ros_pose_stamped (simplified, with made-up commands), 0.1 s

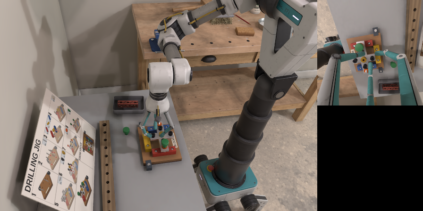R 464 17 123, 0 1 -100, 72 -70 -1, 35, tips 0 -24 199, 22 11 199, -20 13 199. Camera 660 639 944, -21 -67 -72, -97 25 5
pose: {position: {x: 0.4638, y: 0.0172, z: 0.1234}, orientation: {x: -0.921, y: -0.390, z: 0.001, w: 0.003}}
gripper: {position: 0.0355}
thumb: {thumb_x: 0.0000, thumb_y: -0.0245, thumb_z: 0.1989}
index: {index_x: 0.0218, index_y: 0.0109, index_z: 0.1993}
middle: {middle_x: -0.0198, middle_y: 0.0129, middle_z: 0.1986}

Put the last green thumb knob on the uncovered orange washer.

pose: {position: {x: 0.5094, y: -0.0352, z: 0.1023}, orientation: {x: -0.804, y: -0.594, z: 0.002, w: 0.004}}
gripper: {position: 0.0397}
thumb: {thumb_x: 0.0000, thumb_y: -0.0265, thumb_z: 0.1999}
index: {index_x: 0.0228, index_y: 0.0129, index_z: 0.1993}
middle: {middle_x: -0.0227, middle_y: 0.0138, middle_z: 0.1996}
